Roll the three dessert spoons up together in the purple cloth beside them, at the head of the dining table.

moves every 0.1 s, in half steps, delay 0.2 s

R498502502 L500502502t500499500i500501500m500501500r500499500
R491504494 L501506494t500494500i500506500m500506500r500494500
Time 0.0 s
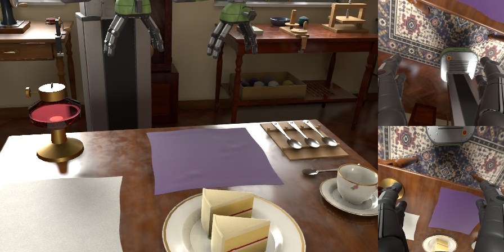C526 R461567504500600500588500547126t518426647i518574647m482574647r482426647e409533553 L535575537500600500412500453126t518574647i518426647m482426647r482574647e495535598

R477510483 L506512481t500488500i500512500m500512500r500488500
R462516467 L511526470t500489500i500512500m500512500r500488500
R447522454 L516542463t500491500i500511500m500511500r500489500
R440526448 L516556475t500494500i500511500m500511500r500489500
R438526446 L513562497t500495500i500511500m500511500r500489500e502520500
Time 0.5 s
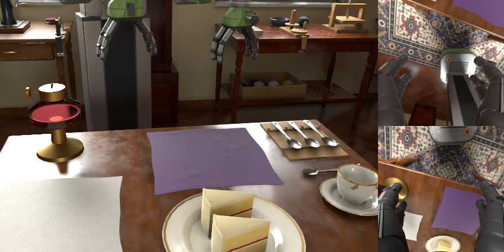C526 R454570497500600500588500547126t518426647i518574647m482574647r482426647e408535553 L538580531500600501412500453106t518561647i518440647m482440647r482560647e498538593

R448520456e499502494 L510556512t500495500i500511500m500511500r500489500e495520511
R462514469e500504492 L506542518t500493500i500511500m500511500r500489500e496510507
R477510483 L501524513t500492500i500511500m500511500r500489500
R489506494 L499510506t500492500i500511500m500511500r500489500
Lt500491500i500505500m500505500r500495500
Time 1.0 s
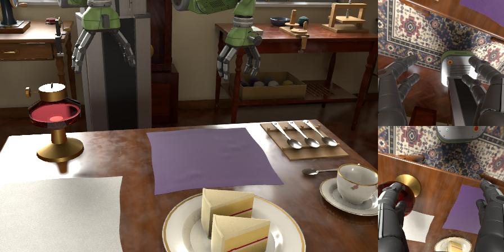C526 R442575486500600500588499547126t518426647i518574647m482574647r482426647e408537551 L540593532500600500412500453080t518551647i518456647m482456647r482544647e497542595

Lt500491500i500505500m500505500r500495500
Lt500491500
L500502502t500501500
Lt500491499i500518497m500518497r500482497
R499502504 Lt500497500i500501500m500501500r500499500
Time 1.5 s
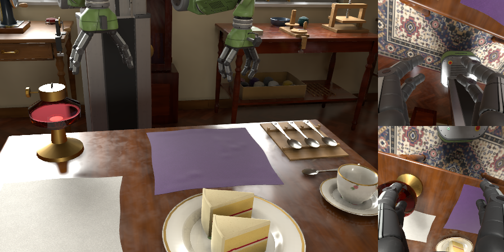C526 R442575486500600500588500547126t518426647i518574647m482574647r482426647e407537551 L540593532500600500412500453060t518540647i518463647m482463647r482537647e497542595

Lt500490499i500511498m500511498r500489498
Lt500501500i500492501m500492501r500508501
Lt500501500
hold
hold
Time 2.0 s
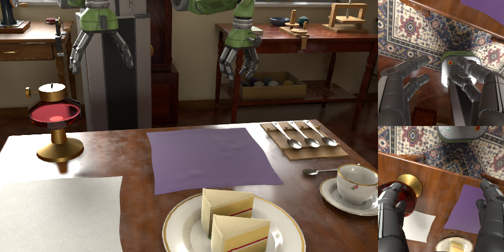C526 R442575486500600500588500547126t518426647i518574647m482574647r482426647e407537551 L540593532500600500412500453051t518535646i518468646m482468646r482532646e497542595

B501501499
B506505494
R500502502 B516513486
B527521477
B536529469
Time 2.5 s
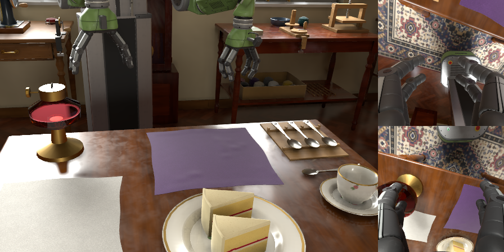C526 R442575485501600500589500545126t518426647i518574647m482574647r482426647e410537550 L541592529501600500411500455055t518536647i518464647m482464647r482536647e501542592

B543534463
B547537459
B549538457
B548538457
B545535460
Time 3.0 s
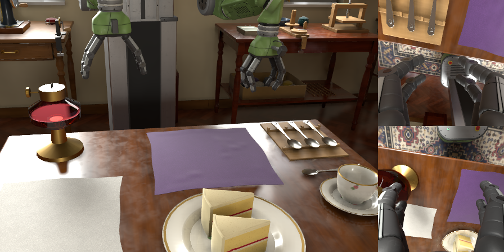C526 R454575472500600500595500532126t518426647i518574647m482574647r482426647e430537542 L559593502500600500405500468055t518536647i518464647m482464647r482536647e526542571

B539530465
B531524472
B522517481
B511509490
hold
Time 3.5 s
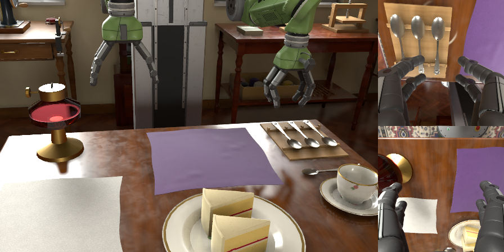C526 R461575460500600500598500521126t518426647i518574647m482574647r482426647e445537533 L569593477500600500402500479055t518536647i518464647m482464647r482536647e544542550

hold
hold
hold
hold
hold
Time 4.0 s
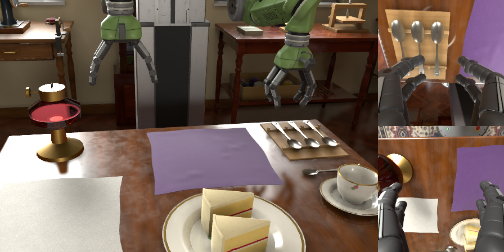C526 R460575461500600500598500520126t518426647i518574647m482574647r482426647e446537532 L568593478500600500402500480055t518536647i518464647m482464647r482536647e544542549

hold
hold
hold
L499504504
L502520502
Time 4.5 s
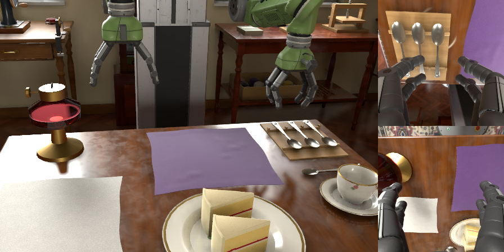C526 R461575461500600500598500520126t518426647i518574647m482574647r482426647e446537532 L568593477500600500402500480055t518536647i518464647m482464647r482536647e544542549

L502536500
L503552503
L503562507
L503552507
L501534504
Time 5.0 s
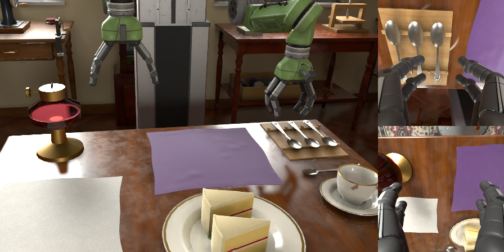C526 R461575461500600500598500520126t518426647i518574647m482574647r482426647e446537532 L569603477500600501402500480055t518536647i518464647m482464647r482536647e544546550

L502516502
L500506502
hold
hold
L503514505t500497500i500503500m500503500r500497500
L504528509t500495500i500505500m500505500r500495500
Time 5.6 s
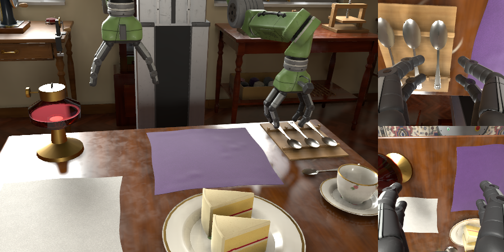C526 R461575461500600500598500520126t518426647i518574647m482574647r482426647e446537532 L569608478500600500402500480055t518536647i518464647m482464647r482536647e544548551

L504538511t500495500i500505500m500505500r500495500
L504542511t500495500i500505500m500505500r500495500
L503538507t500495500i500505500m500505500r500495500
L501530504t500495500i500505500m500505500r500495500
L500520502t500495500i500505500m500505500r500495500
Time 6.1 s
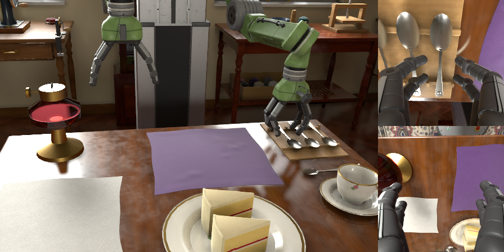C526 R461575461500600500598500520126t518426647i518574647m482574647r482426647e446537532 L570617480500600500402500480042t518529647i518470647m482470647r482530647e544550552

L500512502t500495500i500505500m500505500r500495500
Lt500495500i500505500m500505500r500495500
Lt500495500i500505500m500505500r500495500
Lt500495500i500505500m500505500r500495500
Lt500495500i500505500m500505500r500495500
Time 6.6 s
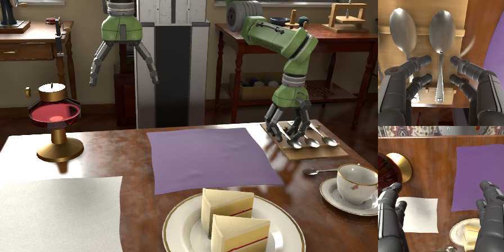C526 R461575461500600500598500520126t518426647i518574647m482574647r482426647e446537532 L570620480500600500402500480028t518521647i518477647m482478647r482522647e544551552

Lt500495500i500505500m500505500r500495500
Lt500495500i500505500m500505500r500495500
Lt500495500i500505500m500505500r500495500
Lt500495500i500505500m500505500r500495500
Lt500497500i500505500m500505500r500495500
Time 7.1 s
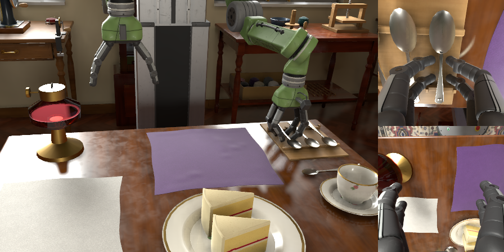C526 R461575461500600500598500520126t518426647i518574647m482574647r482426647e446537532 L570620480500600500402500480013t518514647i518484647m482484647r482516647e544551552

L500500500t500500499i500501500m500501500r500494500
L500494502t500496498i500505498m500505498r500495498
L500482502500504500500t500492497i500510496m500510496r500491496
L492464498500522500500t500489496i500515494m500516493r500487494
L479452493500540500500
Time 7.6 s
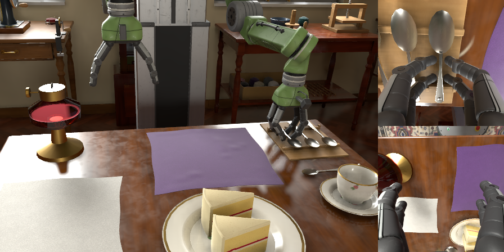C526 R461575461500600500598500520126t518426647i518574647m482574647r482426647e446537532 L570618480500600500402500481010t518512646i518486647m482486647r482512647e544550552

L450458485500554500500i500515494
L422472475500560500500m500514494
L404488469500562500500i500514494e493502484
L399498466500562502500
L397502467500562502500
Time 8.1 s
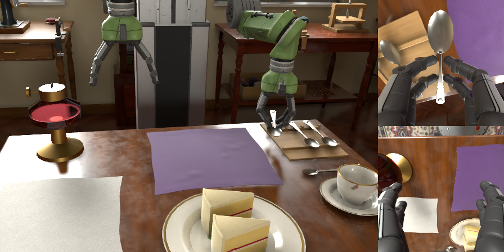C526 R461575461500600500598500520126t518426647i518574647m482574647r482426647e446537532 L555608474501600500404501529009t518511646i518486647m482487647r482512647e543549551

L397500465500562502500
L397502465500562502500
L397504467500562502500
L404510469500562502500
L418522474500562502500
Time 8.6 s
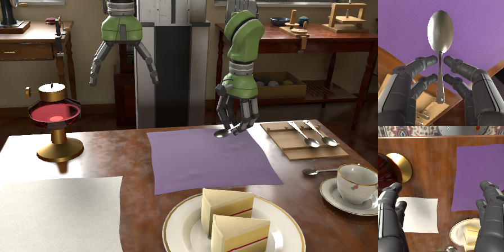C526 R461575461500600500598500520126t518426647i518574647m482574647r482426647e446537532 L527609465501600500436501577009t518511646i518486647m482487646r482512647e538549541

L445540482500562502500
L469552491500558502500
L488550497500536502500
L500540500
L502524500
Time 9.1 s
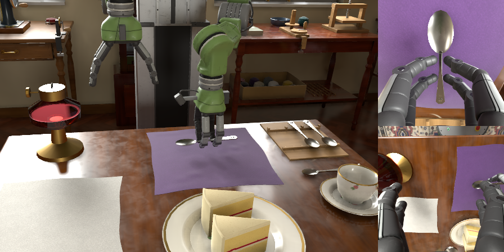C526 R460575461500600500598500520126t518426647i518574647m482574647r482426647e446537532 L514619460500600501482499598009t518511646i518486647m482487646r482512647e534551534

L502512502
hold
hold
hold
L502504502t500497498i500507497m500506497r500495497
L502494502t500510500i500493500m500493500r500508500
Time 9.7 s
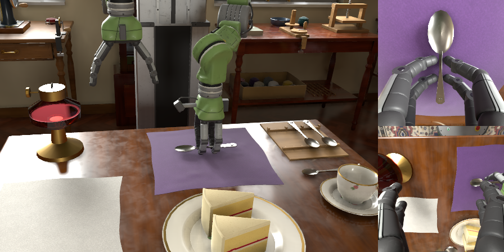C526 R460575461500600500598500520126t518426647i518574647m482574647r482426647e446537532 L514621460500600500482500598009t518511647i518486646m482487646r482512646e534552534

L502480502t500518500i500484500m500483500r500518500
Re500496500 L502458502t500519500i500482500m500482500r500519500e501496504
L511444506500496500500t500512500i500487500r500514500
L540448515500478500500t500504500i500494500m500494500r500506500
L571466524500458500500
L590484530500448500500
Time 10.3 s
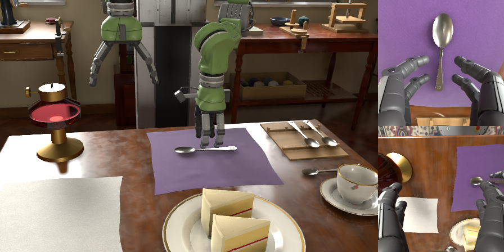C526 R460575461500600500598500520126t518426647i518574647m482574647r482426647e446537532 L516611461500600500479500598046t518531647i518470646m482470646r482531646e536550537

L596496531500446500500
L596502531502448500500
L596504531502448498500
L596502531500448498500
L597502533500446498500
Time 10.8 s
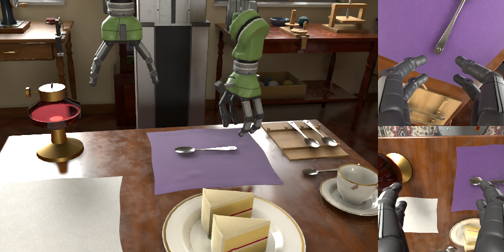C526 R461575461500600500598500520126t518426647i518574647m482574647r482426647e446537532 L540608469499600500437499577046t518531647i518469646m482469646r482531646e541549546

L595502533500446498500
L596502531500448498500
L596502531500448498500
L594502531500448498500
L582510526500448498500
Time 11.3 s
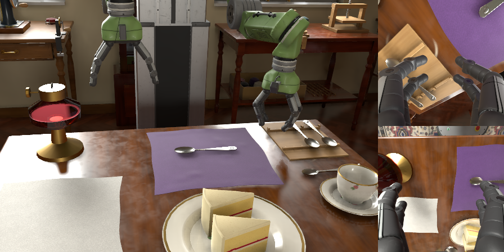C526 R461575461500600500598500520126t518426647i518574647m482574647r482426647e446537532 L566608477499600500407499537046t518531647i518469646m482469646r482531646e544548551

L565518522500448498500
L538522514500448498500
L515522505500450498500
L502514500500470498500
L498506502500490498500
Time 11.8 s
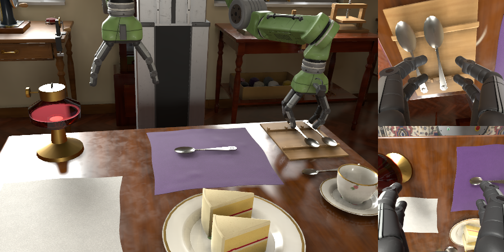C526 R461575461500600500598500520126t518426647i518574647m482574647r482426647e446537532 L583612482499600500401499489046t518531647i518469646m482469646r482531646e546548550

hold
hold
L500512500t500497500i500503500m500502500r500497500
L500524500t500495500i500505500m500505500r500495500
L500530502t500495500
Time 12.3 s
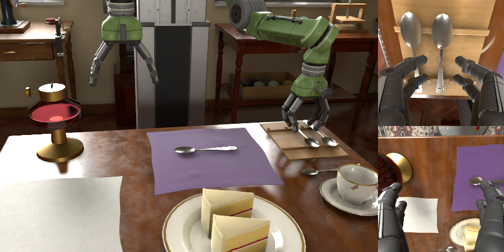C526 R461575461500600500598500520126t518426647i518574647m482574647r482426647e446537532 L583613482500600500402500480046t518531647i518469646m482469646r482531646e546548550

L500528502t500495500i500505500m500505500r500495500
L500518502t500495500i500505500m500504500r500495500
L500510502t500495500i500505500m500504500r500495500
Lt500495500i500505500m500504500r500495500
Lt500495500i500505500m500504500r500495500
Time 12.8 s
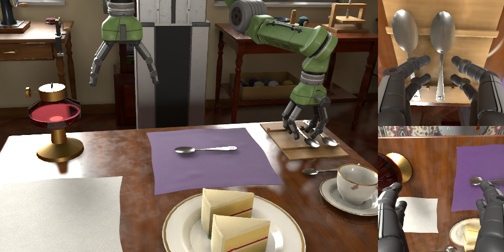C526 R461575461500600500598500520126t518426647i518574647m482574647r482426647e446537532 L583619482500600500402500480031t518523647i518476646m482475646r482524646e546550550

Lt500495500i500505500m500504500r500495500
Lt500495500i500505500m500504500r500495500
Lt500495500i500505500m500504500r500495500
Lt500495500i500505500m500504500r500495500
Lt500495500i500505500m500504500r500495500
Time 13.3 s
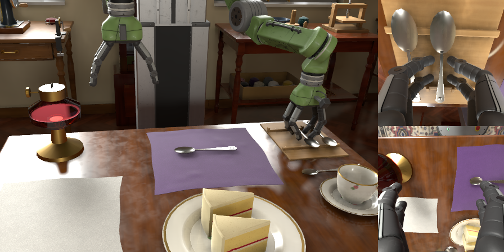C526 R461575461500600500598500520126t518426647i518574647m482574647r482426647e446537532 L583619482500600500402500480016t518516647i518483646m482481646r482517646e546550550

Lt500499500i500501500m500504500r500495500
Lt500501499m500504500r500495500
Lt500498499i500503499m500501500r500499500
L498494502t500494498i500508497m500505498r500495497
L498482502500502500500t500490497i500513495m500510496r500489495
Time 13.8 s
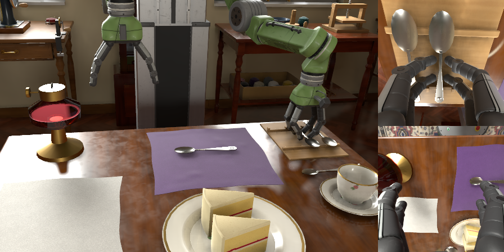C526 R461575461500600500598500520126t518426647i518574647m482574647r482426647e446537532 L583619482500600500402500480013t518514647i518485647m482484647r482512647e546550550

L492464498500516500500t500489496i500515494m500514494r500486494
L480452496500532500500i500515494m500513495r500487495
L450458485500546500500r500488495
L421472477500552500500
L404488471500556500500
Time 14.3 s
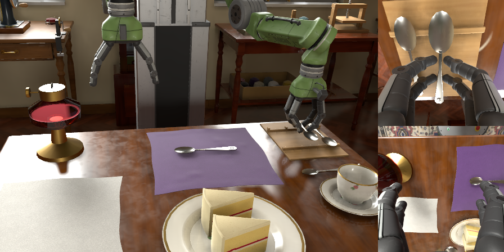C526 R461575461500600500598500520126t518426647i518574647m482574647r482426647e446537532 L580611481500600500400500496009t518511646i518486647m482485646r482511646e545548551

L398498470500558502500
L396502469500558502500
L396502469500556502500
L396502469500556502500
L396502469500556502500
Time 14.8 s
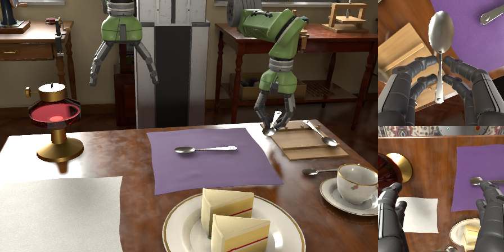C526 R461575461500600500598500520126t518426647i518574647m482574647r482426647e446537532 L554608473501600500412501547009t518511646i518486647m482485646r482511646e542547549

L397502467500556502500
L397502467500556502500
L404508471500556502500
L413516475500556502500
L438532482500552502500
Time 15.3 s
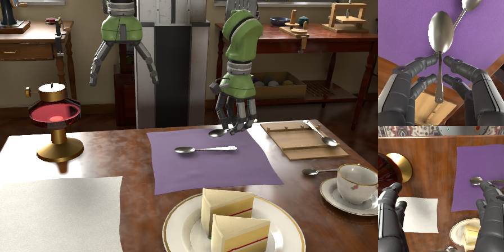C526 R461575461500600500598500520126t518426647i518574647m482574647r482426647e446537532 L526608464500600500448500585009t518511646i518486647m482485646r482511646e537547539

L463546490500544502500
L484546497500526502500
L496538499
L500524500
L502514502498500500500
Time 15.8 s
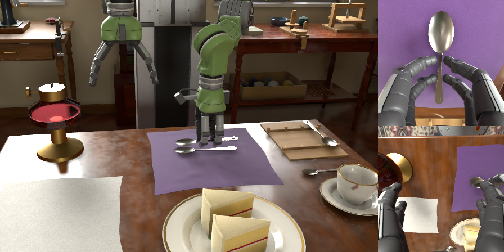C526 R460575461500600500598500520126t518426647i518574647m482574647r482426647e446537532 L514618460500600501482499598009t518511646i518486647m482485646r482511646e534549534

hold
hold
hold
Li500516494r500489496
hold
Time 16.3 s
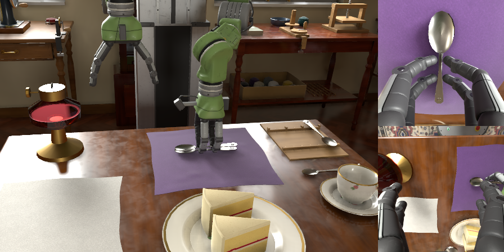C526 R460575461500600500598500520126t518426647i518574647m482574647r482426647e446537532 L514620460500600500482500598009t518511646i518486647m482485646r482511646e534550534

hold
L502502502
hold
hold
hold
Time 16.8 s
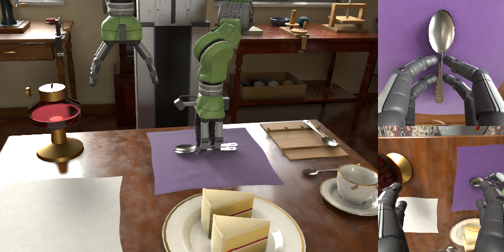C526 R460575461500600500598500520126t518426647i518574647m482574647r482426647e446537532 L514620460500600500482500598009t518511647i518486647m482486646r482511646e534550535

L500500502t500495498i500508497m500506498r500494498
L500496502t500499500i500501500m500501500r500499500
L500488502t500501500i500499500m500499500r500501500
L502478502t500502500i500498500m500498500r500502500
L507460504t500502499i500498499m500498499r500502499
L517446506500498500500t500503500i500498500m500497500r500503500
L548456517502484500500t500509500i500492500m500492500r500509500
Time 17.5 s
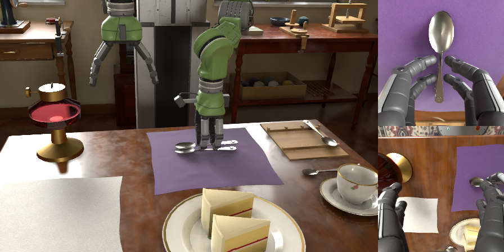C526 R460575461500600500598500520126t518426647i518574647m482574647r482426647e446537532 L514616461500600500482500598014t518514647i518484647m482484646r482513647e535549535

L578476525502468500500t500514500i500488500m500486500r500514500
L594492529500458500500t500514500i500487500m500486500r500515500
L598500530500454500500m500491500
L598502532500452498500m500497500
L596502531500452498500
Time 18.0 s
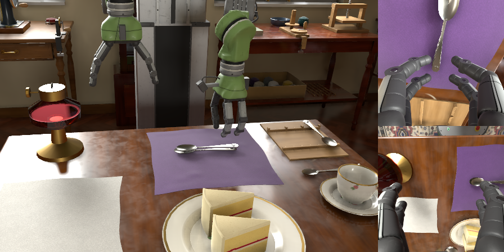C526 R461575461500600500598500520126t518426647i518574647m482574647r482426647e446537532 L532608466499600500459500591040t518528647i518472647m482470646r482527647e540547544

L596502529500452498500
L596504531500452498500
L596502529500452498500e510502512
L598502532500452498500e511502506
L596502531500452498500e512498503
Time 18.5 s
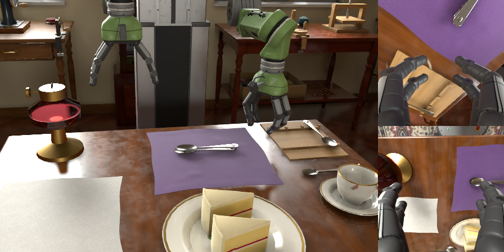C526 R461575461500600500598500520126t518426647i518574647m482574647r482426647e446537532 L558608474499600500423500564045t518531647i518469647m482469646r482531647e543547550

L596502531500452498500e513496497
L596502529500452498500e516498491
L594502529500452498500e519498488
L582508526500452498500e521498488
L565516520500452498500e519500488
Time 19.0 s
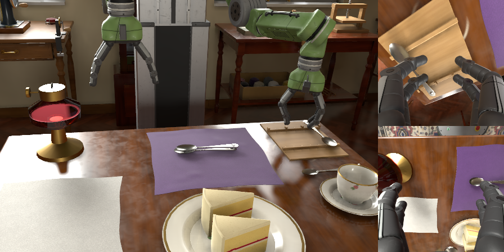C526 R461575461500600500598500520126t518426647i518574647m482574647r482426647e446537532 L584608482499600499403499523045t518531647i518469647m482469646r482531647e547546549

L538522512500454498500e512502492
L515522505500456498500e505502497
L502514502500472498500
hold
L498502500
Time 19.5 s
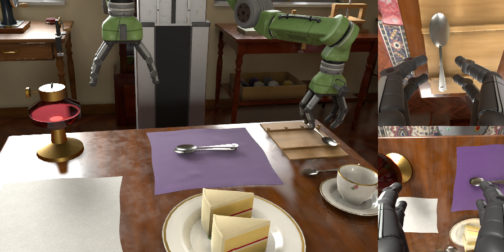C526 R461575461500600500598500520126t518426647i518574647m482574647r482426647e446537532 L596613485499600500402499481045t518531647i518469647m482469646r482531647e550547547

hold
Rt500503500i500498500m500498500r500502500 Lt500497500i500503500m500502501r500497500
R500504502t500508500i500492500m500492500r500508500 L500514500t500494500i500506500m500504501r500495500
R499504504t500512500i500488500m500488500r500512500 L498526500m500505500
R501506504t500511500i500489500m500489500r500511500 L498528500t500494500i500506500m500506500r500495500
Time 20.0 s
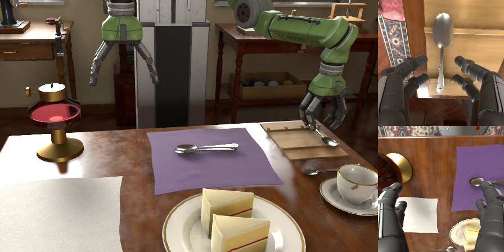C526 R461575461500600500598500520125t518430647i518571647m482571647r482429647e446538532 L596614485500600500402500480041t518528647i518471647m482470647r482529647e550547547

R503508507t500508500i500489500m500489500r500511500 L500524500t500494500i500506500m500506500r500495500
R503508507t500506500i500489500m500489500r500511500 L500518500t500494500i500506500m500505500r500495500
R501510506t500504500i500489500m500489500r500511500 L500512502t500494500i500506500m500505500r500495500
R500512508t500505500i500489500m500489500r500511500 Lt500494500i500506500m500506500r500495500
R502512509t500507500i500489500m500489500r500511500 Lt500494500i500506500m500505500r500495500
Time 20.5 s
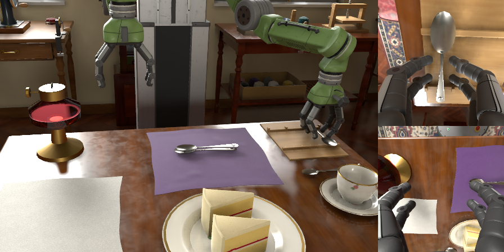C526 R461577462500600500598500520093t518443647i518553647m482553647r482447647e446539533 L596619485500600500402500480023t518519647i518480647m482478647r482522647e551549547

R504512509t500508500i500489500m500489500r500511500 Lt500494500i500506500m500506500r500495500
R504516511t500509500i500489500m500489500r500511500 Lt500494500i500506500m500506500r500495500
R503518513t500509500i500488500m500488500r500512500 Lt500499500i500501500m500506500r500495500
R505518513t500509500i500489500m500489500r500511500 Li500501499m500506500r500495500
R505518513t500508500i500495500m500495500r500505500 Lm500500499r500495500
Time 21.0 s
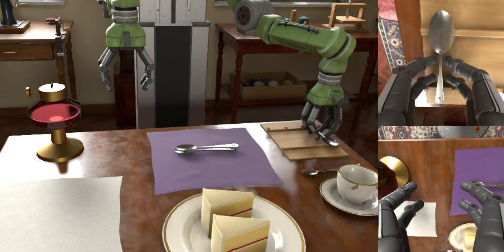C526 R462580464500600500598500520066t518455647i518537647m482537647r482463647e445541536 L596619485500600500402500480011t518513648i518485648m482485647r482515647e551549547

R505520515t500510500i500495500m500495500r500505500 Lt500495498i500507498m500504498r500497499
R506520518t500501499i500497499m500497499r500503499 Lt500491497i500512496m500509496r500492496
R508522518t500504499i500491498m500491498r500509498 L500500500t500488495i500516494m500515494r500488494
R508524518502500500500t500503500i500499500m500499500r500501500 L500492500m500515494
R508524520t500505500 L498480502500502500500r500488495
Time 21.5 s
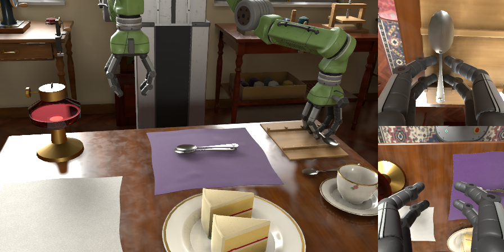C526 R464585468500600500598500520048t518464646i518528646m482528646r482472646e444545539 L596619485500600500402500480010t518512647i518486647m482487647r482513646e551549547

R510524521504500501500t500505501 L490464500500512500500
R509524523504500501500t500502499i500498499m500498499r500502499 L479454495500524500500
R509524523504502501500t500502500i500501500m500501500r500499500 L450458487500538500500
R509524524 L421472479500548500500
R509522523504500499500 L406486473500552500500
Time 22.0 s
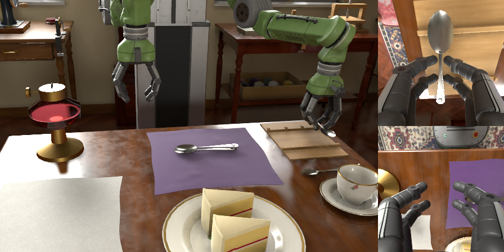C526 R467591473499600503598501520041t518470646i518527646m482527646r482473646e443547542 L591610483500600500400500497009t518511647i518486647m482487646r482513646e549546548

R509522523504500499500 L398496472500552502500
R509520523504500501500 L394502471500552502500
R510518521504500501500e497498505 L396502469500552502500e488508497
R508516520504502501500 L396502469500552502500
R508516518504502499500 L394502471500552502500
